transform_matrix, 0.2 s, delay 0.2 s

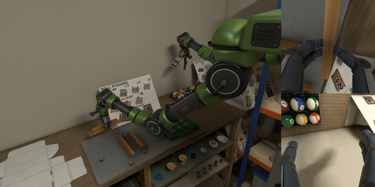R 832 -213 288, 16 31 -94, -10 95 30, 126, tips 0 -75 146, 12 74 147, -12 74 147. L 704 490 93, 0 0 -100, 99 14 0, 15, tips 0 16 145, 12 -16 146, -12 -16 146. Base. Camera -251 716 741, 80 -42 -43, -49 -87 -8
right matrix: -0.982 -0.105 0.159 0.832 -0.051 0.949 0.311 -0.213 -0.184 0.298 -0.937 0.288; gripper: 0.126; thumb: 0.000 -0.075 0.146; index: 0.012 0.074 0.147; middle: -0.012 0.074 0.147
left matrix: -0.137 0.991 0.003 0.704 0.991 0.137 0.001 0.490 0.001 0.003 -1.000 0.093; gripper: 0.015; thumb: 0.000 0.016 0.145; index: 0.012 -0.016 0.146; middle: -0.012 -0.016 0.146
base: 0.000 0.000 0.000

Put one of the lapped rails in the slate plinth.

right matrix: -0.981 -0.105 0.160 0.832 -0.051 0.949 0.312 -0.213 -0.185 0.298 -0.936 0.288
left matrix: 0.202 0.979 -0.006 0.684 0.966 -0.198 0.167 0.460 0.162 -0.040 -0.986 0.159; gripper: 0.000; thumb: 0.000 0.002 0.139; index: 0.012 -0.004 0.141; middle: -0.012 -0.004 0.141
